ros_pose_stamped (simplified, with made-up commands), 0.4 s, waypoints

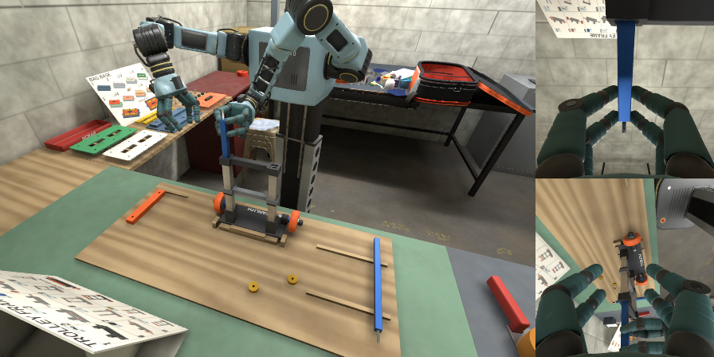R 494 -125 339, 2 34 -94, -100 6 0, 51, tips 19 -34 131, 19 34 131, -19 34 131, -19 -33 131. L 498 33 369, 98 19 0, -19 98 0, 10, tips 18 13 130, 19 -13 130, -19 -13 130, -19 12 130. Base. Camera 987 438 652, -71 -40 -58, -50 86 3
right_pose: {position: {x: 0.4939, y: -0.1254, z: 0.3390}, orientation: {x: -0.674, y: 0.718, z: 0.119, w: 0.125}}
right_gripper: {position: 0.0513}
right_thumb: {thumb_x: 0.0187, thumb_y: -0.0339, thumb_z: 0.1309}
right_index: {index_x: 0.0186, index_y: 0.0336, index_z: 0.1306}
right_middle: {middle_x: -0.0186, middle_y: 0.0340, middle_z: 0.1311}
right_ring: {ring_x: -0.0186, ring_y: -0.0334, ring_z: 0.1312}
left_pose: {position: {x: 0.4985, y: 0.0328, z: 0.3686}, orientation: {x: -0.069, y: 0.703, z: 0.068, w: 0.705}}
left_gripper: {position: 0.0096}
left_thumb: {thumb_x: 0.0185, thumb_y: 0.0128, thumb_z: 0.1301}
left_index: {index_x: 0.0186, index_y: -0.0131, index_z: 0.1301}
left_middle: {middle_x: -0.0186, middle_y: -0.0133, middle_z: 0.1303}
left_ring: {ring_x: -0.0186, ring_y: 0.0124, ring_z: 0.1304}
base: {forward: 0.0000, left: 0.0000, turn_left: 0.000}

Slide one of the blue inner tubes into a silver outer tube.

right_pose: {position: {x: 0.4938, y: -0.1254, z: 0.3390}, orientation: {x: -0.675, y: 0.718, z: 0.120, w: 0.125}}
right_gripper: {position: 0.0517}
right_thumb: {thumb_x: 0.0187, thumb_y: -0.0341, thumb_z: 0.1309}
right_index: {index_x: 0.0186, index_y: 0.0339, index_z: 0.1306}
right_middle: {middle_x: -0.0186, middle_y: 0.0343, middle_z: 0.1311}
right_ring: {ring_x: -0.0186, ring_y: -0.0338, ring_z: 0.1312}
left_pose: {position: {x: 0.4981, y: 0.0323, z: 0.3111}, orientation: {x: -0.069, y: 0.704, z: 0.068, w: 0.703}}
left_gripper: {position: 0.0000}
left_thumb: {thumb_x: 0.0185, thumb_y: -0.0043, thumb_z: 0.1221}
left_index: {index_x: 0.0186, index_y: 0.0152, index_z: 0.1136}
left_middle: {middle_x: -0.0186, middle_y: 0.0160, middle_z: 0.1132}
left_ring: {ring_x: -0.0186, ring_y: -0.0165, ring_z: 0.1131}
base: {forward: -0.0001, left: 0.0000, turn_left: 0.000}
